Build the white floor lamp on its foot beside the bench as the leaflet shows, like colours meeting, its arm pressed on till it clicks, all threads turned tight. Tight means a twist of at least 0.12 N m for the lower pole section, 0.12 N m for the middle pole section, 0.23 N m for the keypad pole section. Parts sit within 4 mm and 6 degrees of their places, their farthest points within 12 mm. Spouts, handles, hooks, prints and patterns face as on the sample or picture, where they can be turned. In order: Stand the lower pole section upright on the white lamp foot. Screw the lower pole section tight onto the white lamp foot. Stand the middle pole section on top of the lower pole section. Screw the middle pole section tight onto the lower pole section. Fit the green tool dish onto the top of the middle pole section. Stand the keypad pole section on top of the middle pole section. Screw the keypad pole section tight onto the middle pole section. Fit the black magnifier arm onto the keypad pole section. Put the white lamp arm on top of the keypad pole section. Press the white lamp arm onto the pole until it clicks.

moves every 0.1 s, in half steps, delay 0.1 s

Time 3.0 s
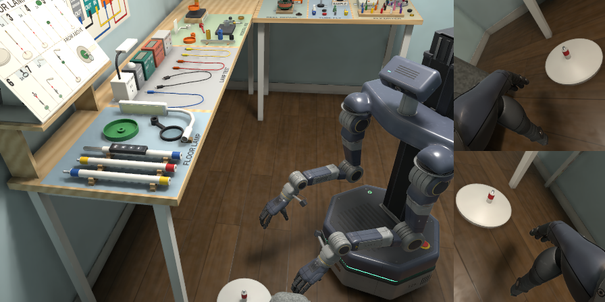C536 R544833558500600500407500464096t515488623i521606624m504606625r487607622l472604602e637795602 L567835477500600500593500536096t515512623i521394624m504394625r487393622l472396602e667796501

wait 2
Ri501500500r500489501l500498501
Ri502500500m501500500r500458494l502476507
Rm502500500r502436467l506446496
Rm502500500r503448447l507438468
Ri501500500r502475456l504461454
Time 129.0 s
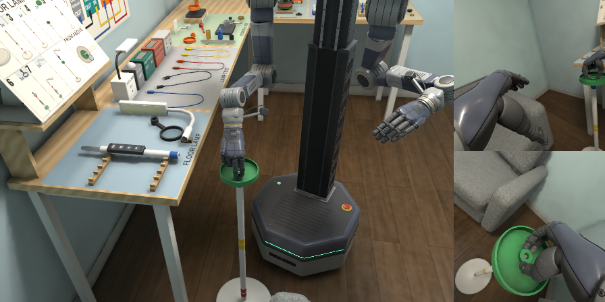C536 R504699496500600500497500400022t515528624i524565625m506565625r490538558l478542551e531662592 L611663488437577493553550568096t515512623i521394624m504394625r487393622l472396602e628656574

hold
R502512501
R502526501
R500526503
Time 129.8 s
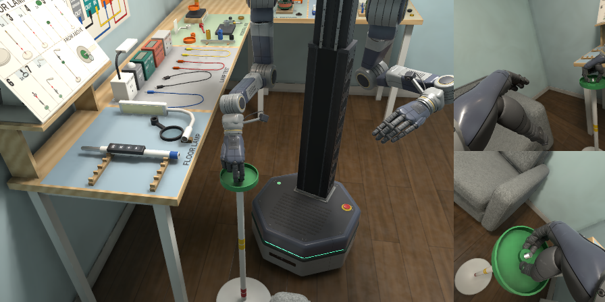C536 R503704496500600500497500400022t515528624i524565625m506565625r490538558l478542551e531662592 L611663488437577493553550568096t515512623i521394624m504394625r487393622l472396602e628656574

Rt501514496i499493498m500493497
R502498501t500505499i500498499m500498499
R502496501t500499500i500501500m500501500
Rt500498500i500502500m500502500
R500496503t500497500i500503500m500503500
R500492503t500496500i500504500m500504500
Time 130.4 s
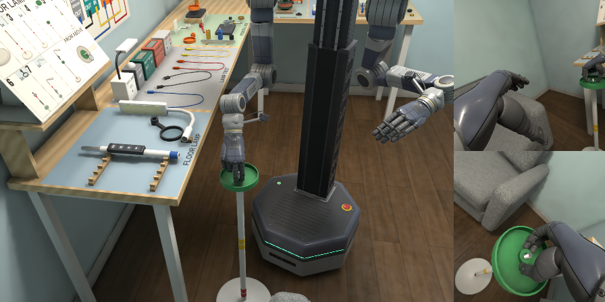C536 R503704496500600500497500400026t515525625i524567625m506567626r490538558l478542551e531662592 L611663488437577493553550568096t515512623i521394624m504394625r487393622l472396602e628656574

R500484503t500489500i500512500m500512500r500501503l501498502
R499474502t500488500i500512500m500513500r500500503l500499503
R500458500r500502505l500499504
R500444500r500501504l500499503
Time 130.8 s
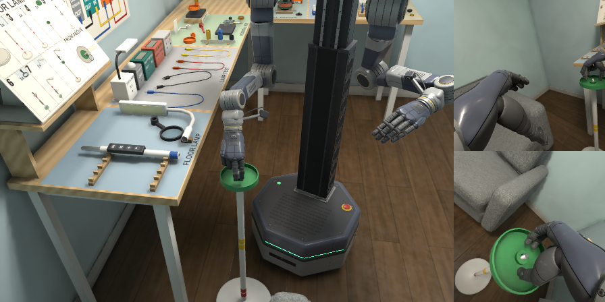C536 R503700496500600500497500400049t515515625i524579625m506579626r490538561l478541553e531662592 L611663488437577493553550568096t515512623i521394624m504394625r487393622l472396602e628656574

R497448503l501497504
R492454509r500500502l501498503e506498484
R472444518500504500500r500500502l500499504
R453432528501510498500l500500502
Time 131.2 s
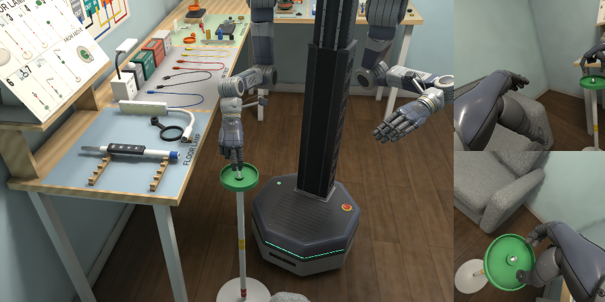C536 R502688497500600500496500400054t515512625i524581625m506581626r490539565l479538557e531661589 L611663488437577493553550568096t515512623i521394624m504394625r487393622l472396602e628656574

R435436534500516497500m501500500r500501501
R425446533498518496500
R419454534500518494500
R415460533500518494500
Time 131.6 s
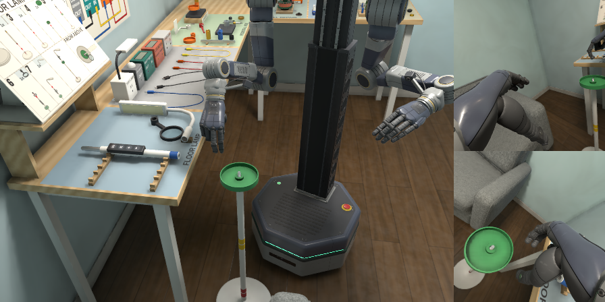C536 R487675504503600499484500401054t515512625i524581625m507581626r490540566l479539559e529660584 L611663488437577493553550568096t515512623i521394624m504394625r487393622l472396602e628656574

R410468532498518496500
R409472528498518496500
R407476524500518494500
R404480521498516493500
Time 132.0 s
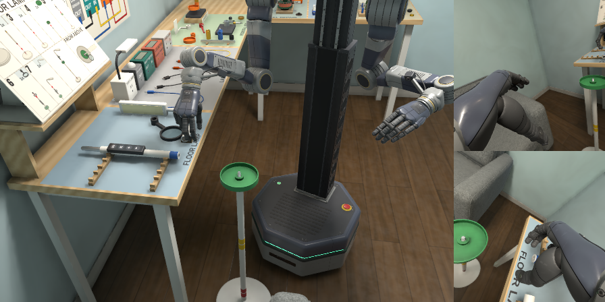C536 R467668510507600497470500405054t515512625i524581625m507581626r490540566l479539559e524658574 L611663488437577493553550568096t515512623i521394624m504394625r487393622l472396602e628656574

R402484517496514492500
R402488514495512491500e444462455
R402492511493504489500e431454458
R403496507493492489500
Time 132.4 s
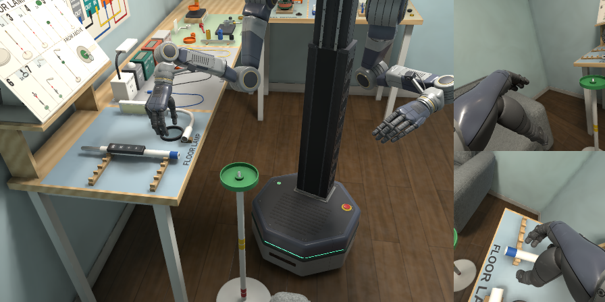C536 R445665513514599494461500408054t515512625i524581625m507581626r490540566l479539559e512650564 L611663488437577493553550568096t515512623i521394624m504394625r487393622l472396602e628655574

R401500503496486492500
R402504498498484493500
R413508495498484496500
R425512489497486497500
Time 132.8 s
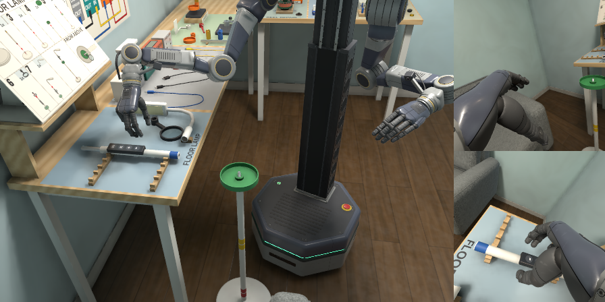C536 R423666513523597493472500404054t515512625i524581625m507581626r490540566l479539559e491637559 L611663488437577493553550568096t515512623i521394624m504394625r487393622l472396602e628655574

R444514489498486499500
R465514494498488499500
R486512498500492500500
hold
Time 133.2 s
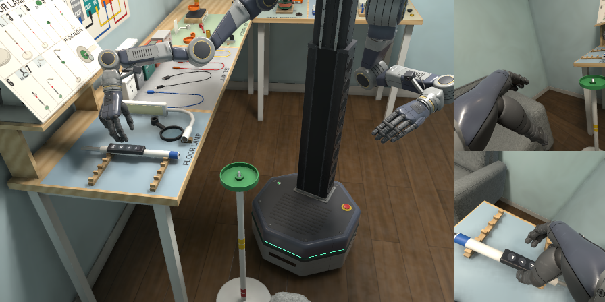C536 R412669512526596494481499402054t515512625i524581625m507581626r490540566l479539559e475623563 L611663488437577493553550568096t515512623i521394624m504394625r487393622l472396602e628655574

hold
R504498498
hold
hold
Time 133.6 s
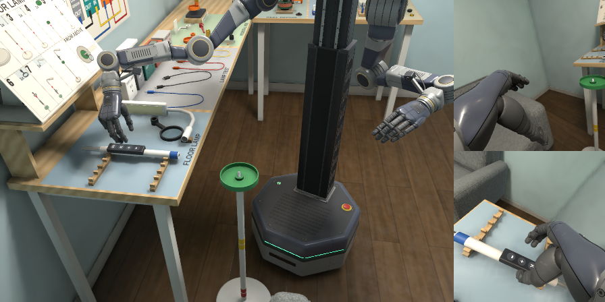C536 R412669511525597495482499402054t515512625i524581625m507581626r490540566l479539559e473621563 L611663488437577493553550568096t515512623i521394624m504394625r487393622l472396602e628655574

hold
hold
R504498501
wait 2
R502500501501500498500t500501500i500499500m500499500
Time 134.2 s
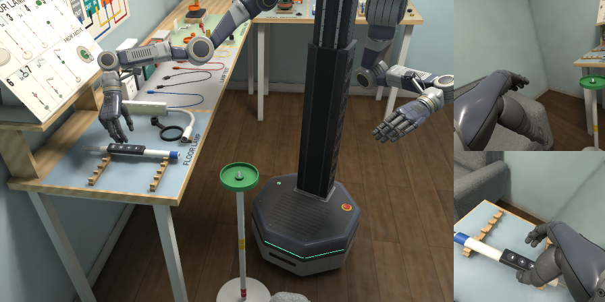C536 R412669511525597495482499402054t515512625i524581625m507581626r490540566l479539559e474622563 L611663488437577493553550568096t515512623i521394624m504394625r487393622l472396602e628655574

R501516498510500498500t500505500i500495500m500495500
R501534496518500497500
R501546493521500497500t500505500i500495500m500494500
R503542497514502499500t500504500i499495500m500494500
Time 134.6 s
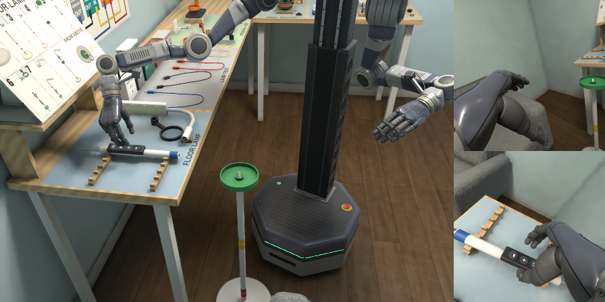C536 R412673511527596502482507402047t515515625i524577625m507578626r490540566l479539559e471618564 L611663488437577493553550568096t515512623i521394624m504394625r487393622l472396602e628655574

R505522504t500504500i500495500m500494500
R505506504502500501500t500504500i500495500m500494500
Rt500505500i500495500m500494500
Rt500505500i500495500m500500499
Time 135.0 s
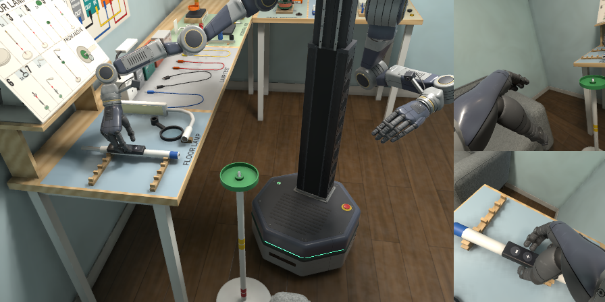C536 R412679511528596508482514403036t515520625i524571625m507571626r490540566l479539559e468613565 L611663488437577493553550568096t515512623i521394624m504394625r487393622l472396602e628655574

Rt500505500i500495500m500502500
Rt500505500i500495500
Rt500505500i500495500
Rt500505500i500495500
